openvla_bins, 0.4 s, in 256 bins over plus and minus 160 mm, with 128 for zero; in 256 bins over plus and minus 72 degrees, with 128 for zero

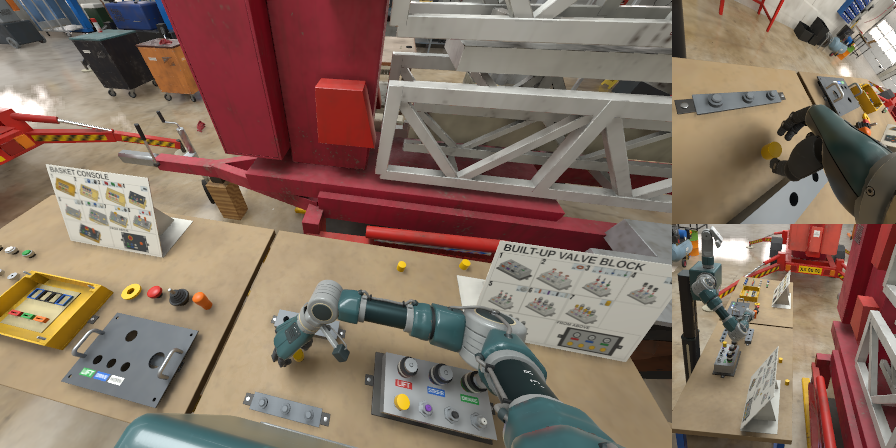R -106 345 601, 0 65 76, -88 36 -32, 37, tips 15 20 125, 24 73 125, 6 73 126, -10 41 66, -22 40 59. Base. Camera 731, 0 -65 -76

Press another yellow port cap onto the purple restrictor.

128 138 139 128 128 128 95 128 130 128 128 127 128 128 126 128 128 128 128 128 128 128 128 128 128
